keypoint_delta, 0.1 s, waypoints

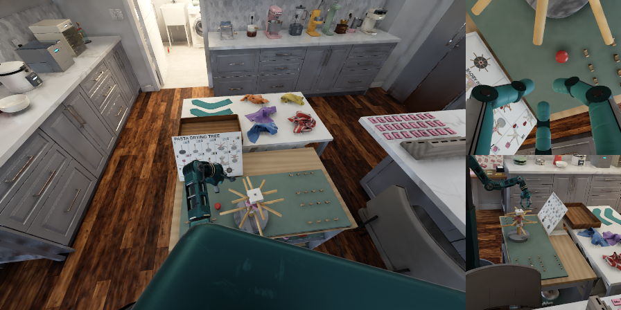R -80 745 432, 5 99 11, -77 10 -64, 29, tips 0 -23 152, 20 12 153, -20 12 153. Base. Head -75 50. Camera 975, 0 77 64, 100 0 0

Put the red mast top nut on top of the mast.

R491513503494500501501499507t500500500i501500500m500500500 B500500500 E501500
